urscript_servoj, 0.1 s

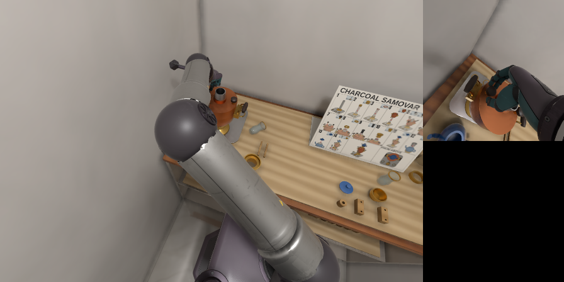R joints -71 56 -48 74 21 35 33, 568 408 255, -1 -1 -100, 100 2 -1, 27, tips 14 25 124, 25 68 125, 6 67 125, -10 40 57, -22 41 52. Torso joints 747. Base. Camera 4 181 857, 48 18 -86, 35 -94 0
servoj([-1.2432, 0.9822, -0.8405, 1.2891, 0.3720, 0.6093, 0.5750])
rq_move(183)
set_thumb([0.014, 0.025, 0.124])
set_index([0.025, 0.068, 0.125])
set_middle([0.006, 0.067, 0.125])
set_ring([-0.010, 0.040, 0.057])
set_little([-0.022, 0.041, 0.052])
set_torso([0.747])
set_base([0.000, 0.000, 0.0000])

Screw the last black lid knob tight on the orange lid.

servoj([-0.9195, 0.8008, -0.3787, 1.3787, 0.3782, 0.3814, -0.0858])
rq_move(180)
set_index([0.024, 0.069, 0.125])
set_middle([0.006, 0.068, 0.125])
set_ring([-0.010, 0.040, 0.059])
set_little([-0.021, 0.040, 0.056])
set_base([0.000, 0.000, 0.0003])
